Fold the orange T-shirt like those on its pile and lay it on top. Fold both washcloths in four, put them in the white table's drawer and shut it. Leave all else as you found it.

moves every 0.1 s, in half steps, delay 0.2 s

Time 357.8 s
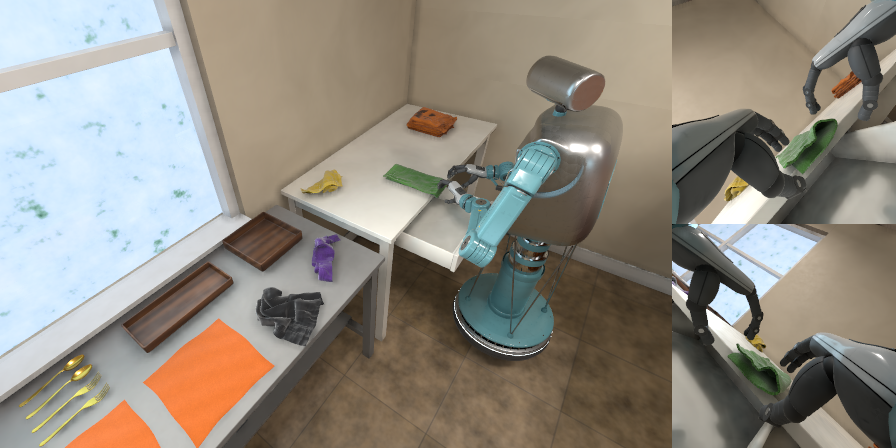C540 R630724597430570514431429513066t515507624i521587625m504587625e752708582 L612724573467570563532571438053t515487624i521419625m504419625e609699460

R486508503 L493518516m500497500e496504516
R483504506 L490510516
R480502509 L488504516
R478502512 L482500519t500501500
R475502515 L478500520
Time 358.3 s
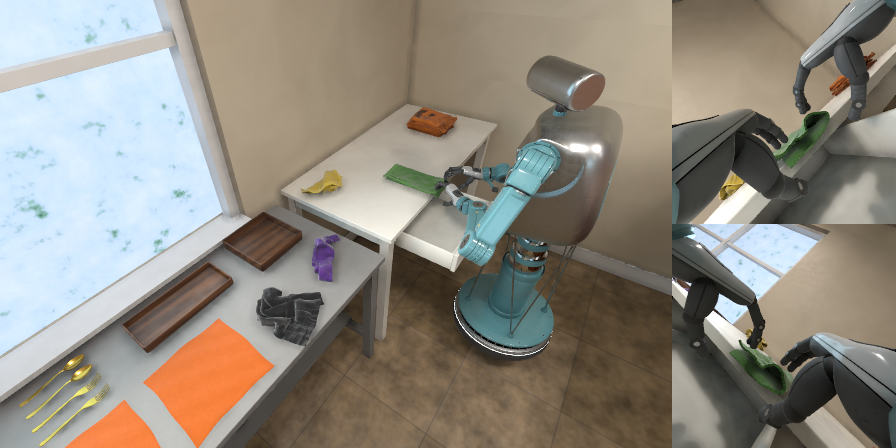C540 R626726598430570514431429513069t515505624i521589625m504589625e748710582 L611730577467570563532571438062t515491624i521415625m504414625e610700464

R475500515 L478500520
R476500513 L481500517
R482500510 L485500513
R487500507 L489500509
hold
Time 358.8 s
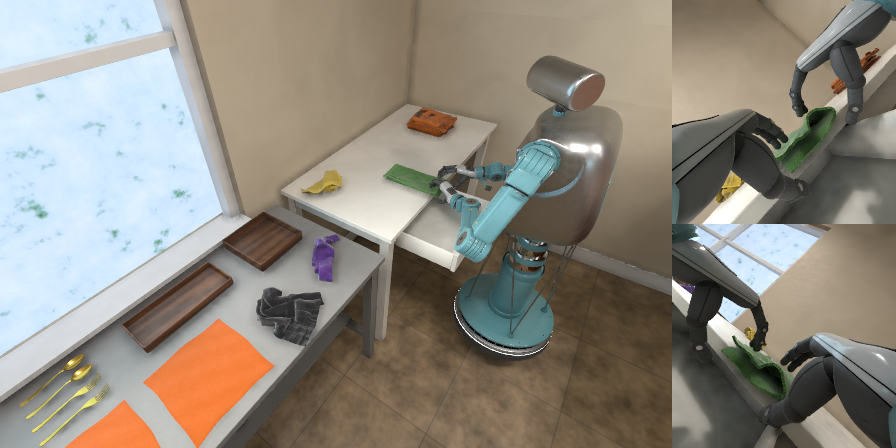C540 R620726601430570514431429513069t515505624i521589625m504589625e742712586 L606730583467570563532571438063t515492624i521414625m504414625e608701468

L499500501
Rt500502500i500497500m500497500 Lt500497500i500503500m500503500
Rt501506500i500496500m500498500 Lt500493500i500504500m500502500
Rt500502500i500498500 Lt500498500i500502500
R500502500t500507500i500495500m500497500 Lm500501500
Rt500501500i500497500 Lt500499500i500502500m500503500
